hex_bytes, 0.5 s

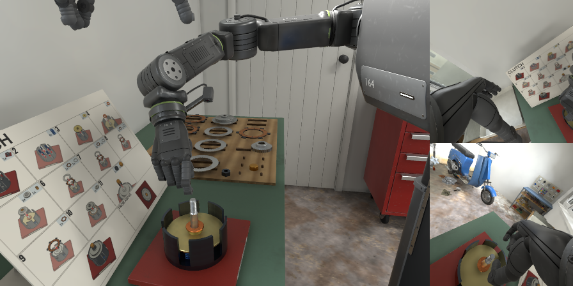R -49 261 436, 19 98 1, 5 0 -100, 26, tips 13 13 90, 13 66 91, 5 37 62, -9 34 55, -18 34 50. L -77 -10 299, 0 100 0, 100 0 5, 81, tips 13 10 103, 18 -89 104, 3 -90 105, -11 -90 102, -24 -88 86. Base. Camera 410, -1 38 92, 100 3 0

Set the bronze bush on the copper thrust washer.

8008008008008008005AE80E74E8A281C8E18A37F19219BC8008008008007F2802800800800800800800000800800800800800800800800800800800800800800800800800800
